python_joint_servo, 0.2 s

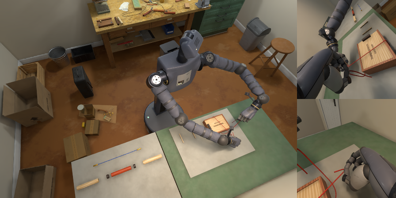R joints 62 -8 -59 36 85 -46 2, 630 187 925, -34 54 -77, 85 53 0, 0, tips 17 42 107, 19 51 108, 6 45 63, -10 43 56, -22 42 51. L joints 53 58 -48 86 113 -69 -73, 553 271 1008, 19 -19 -96, -8 97 -21, 0, tips 17 -39 107, 19 -49 108, 6 -45 62, -10 -43 56, -22 -42 51. Torso joints 744. Base. Camera 647 -580 2170, -44 23 -87, 47 88 0
right.servo_j([1.086, -0.140, -1.032, 0.627, 1.491, -0.806, 0.036])
right.gripper.move(0.000)
right.move_thumb(0.017, 0.042, 0.107)
right.move_index(0.019, 0.051, 0.108)
right.move_middle(0.006, 0.045, 0.063)
right.move_ring(-0.010, 0.043, 0.056)
right.move_little(-0.022, 0.042, 0.051)
left.servo_j([0.923, 1.018, -0.839, 1.508, 1.971, -1.213, -1.279])
left.gripper.move(0.000)
left.move_thumb(0.017, -0.039, 0.107)
left.move_index(0.019, -0.049, 0.108)
left.move_middle(0.006, -0.045, 0.062)
left.move_ring(-0.010, -0.043, 0.056)
left.move_little(-0.022, -0.042, 0.051)
torso.move(0.744)
base.move(0.000, 0.000, 0.000)

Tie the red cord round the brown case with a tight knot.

right.servo_j([1.087, -0.142, -1.031, 0.623, 1.492, -0.807, 0.033])
right.move_thumb(0.021, 0.063, 0.091)
right.move_index(0.023, 0.033, 0.093)
right.move_ring(-0.010, 0.044, 0.055)
left.servo_j([0.923, 1.017, -0.840, 1.507, 1.971, -1.213, -1.280])
left.move_thumb(0.020, -0.060, 0.092)
left.move_index(0.025, -0.030, 0.092)
left.move_middle(0.006, -0.045, 0.063)
left.move_ring(-0.011, -0.043, 0.056)
left.move_little(-0.021, -0.041, 0.051)
